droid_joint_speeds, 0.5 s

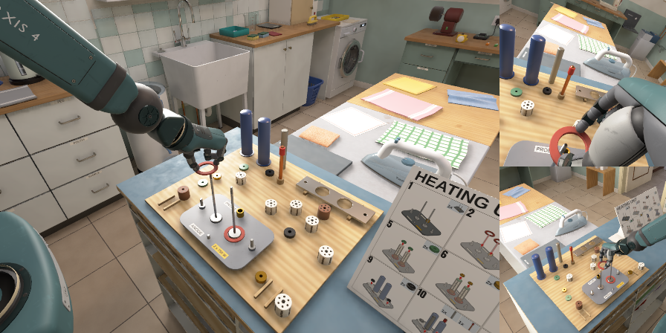R joints -2 2 141 -4 29, 484 46 221, 12 29 -95, 94 -35 1, 21, tips 15 20 124, 16 67 125, 6 45 63. Torso joints 709. Base. Camera 204 -392 592, 55 58 -60, 72 -69 -2

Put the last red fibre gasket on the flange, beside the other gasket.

[-0.01, 0.59, 0.03, -0.61, 0.00, 0.94, 0.000, -0.018, 0.006, -0.002, 0.018, 0.006, 0.000, 0.000, 0.000, 0.000, 0.000, 0.000, 0.000]
